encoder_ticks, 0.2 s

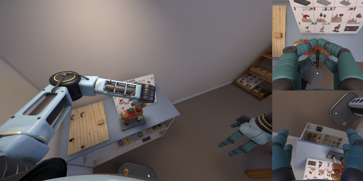R joints 121 108 -115 136 -92 100 75, 302 -382 377, 0 1 -100, -71 71 1, 112, tips 19 -66 131, 19 66 131, -19 66 131, -19 -66 131. L joints 84 19 -98 105 54 -97 -153, 481 61 320, 44 28 -85, 50 -87 -2, 0, tips 19 6 130, 19 -7 131, -19 -9 132, -19 9 132. Torso joints 859. Base. Camera 132 9 798, 67 10 -73, 14 -99 0
3425,3273,745,3592,998,3185,2900,112,19,-66,131,19,66,131,-19,66,131,-19,-66,131,3007,2268,932,3245,2668,941,305,0,19,6,130,19,-7,131,-19,-9,132,-19,9,132,859,0,0,2048

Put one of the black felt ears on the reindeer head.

3425,3273,745,3593,998,3185,2901,112,19,-66,131,19,66,131,-19,66,131,-19,-66,131,3009,2251,933,3226,2663,962,277,0,19,4,130,19,-3,129,-19,-3,129,-19,3,129,859,0,0,2048
